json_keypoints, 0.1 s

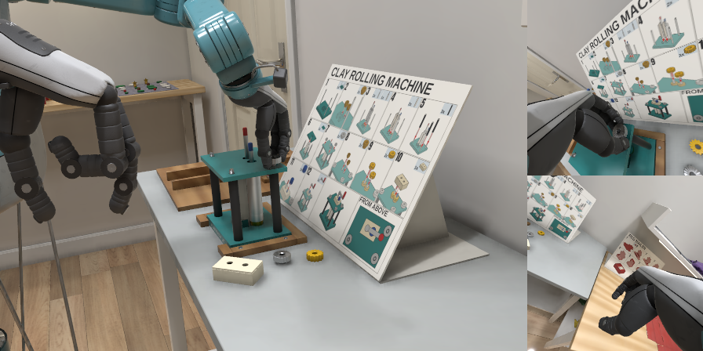R 448 -302 263, 0 0 -100, 97 26 0, 24, tips 15 19 125, 15 74 125, 6 43 74. L 494 217 151, 0 0 -100, -23 -97 0, 23, tips 15 -26 125, 24 -65 126, 6 -64 126. Base. Camera 668 -664 393, -20 93 -29, 98 19 -8
{"right": {"points": [447.8, -302.9, 382.6, 426.5, -308.1, 262.5, 469.5, -296.8, 262.7], "thumb": [14.9, 19.4, 124.7], "index": [15.4, 74.4, 125.3], "middle": [6.1, 43.4, 74.1]}, "left": {"points": [494.1, 216.5, 270.6, 488.7, 195.9, 150.5, 498.6, 237.8, 150.6], "thumb": [14.9, -26.5, 124.8], "index": [23.9, -65.0, 125.7], "middle": [6.1, -64.1, 126.2]}, "base": [0.0, 0.0, 0.000]}

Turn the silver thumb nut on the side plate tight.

{"right": {"points": [447.9, -302.9, 382.6, 426.4, -308.2, 262.5, 469.7, -296.8, 262.6], "thumb": [15.0, 19.1, 124.7], "middle": [6.5, 44.0, 74.2]}, "left": {"points": [494.0, 216.4, 269.6, 487.3, 205.5, 149.5, 500.1, 228.3, 149.6], "thumb": [15.9, -40.5, 120.8], "index": [22.9, -59.0, 123.8], "middle": [6.1, -60.1, 123.2]}, "base": [0.0, 0.1, 0.000]}
